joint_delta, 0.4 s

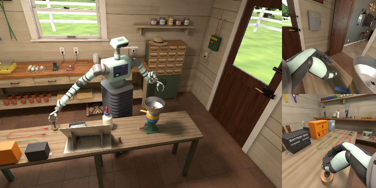R joints -38 31 43 71 62 -17 59, 49 -770 106, 69 -17 -70, -24 -97 0, 20, tips 13 24 104, 18 56 105, 3 57 105. L joints 23 32 -10 129 43 -106 131, 499 219 381, 59 -50 -63, -65 -76 0, 26, tips 12 -20 104, 18 -59 105, 4 -59 105. Torso joints 364. Base. Camera 1525 -859 1274, -66 53 -54, 60 80 5

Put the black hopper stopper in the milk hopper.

R443502558622501393581484t501508499i500495499m500498499 L500500500500500500500499t500500500i500500500m500501499 B500500500
